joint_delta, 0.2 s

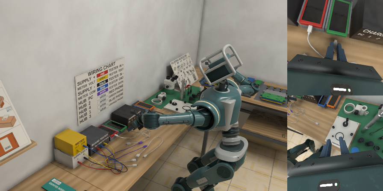R joints 115 119 -82 130 -64 82 -20, 292 -390 259, 54 39 -74, 59 -81 -1, 26. L joints 99 53 -120 114 -141 53 84, 540 235 54, 66 0 -75, -1 -100 -1, 12. Torso joints 295. Base. Camera -373 1606 1087, 46 -78 -43, -85 -53 4

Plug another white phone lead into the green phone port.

R500501500500500500499500 L484485503471495485498488 B500500500
